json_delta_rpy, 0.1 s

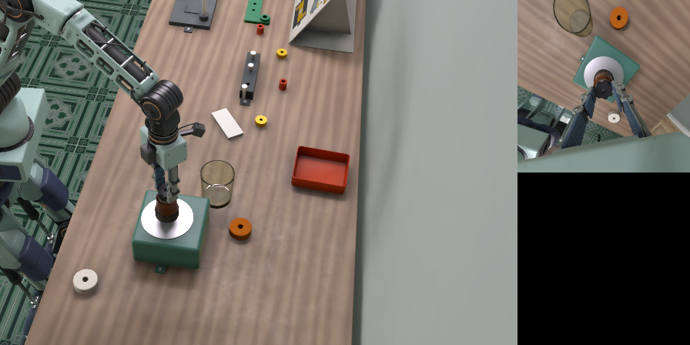R 469 -211 1098, 0 0 -100, 66 -75 0, 37. Base. Camera 617 -1239 2388, 4 65 -76, 100 2 7

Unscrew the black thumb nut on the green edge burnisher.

{"arm": {"rotation": {"roll": -0.1, "pitch": 0.1, "yaw": 11.8}, "grip": 0.20}}
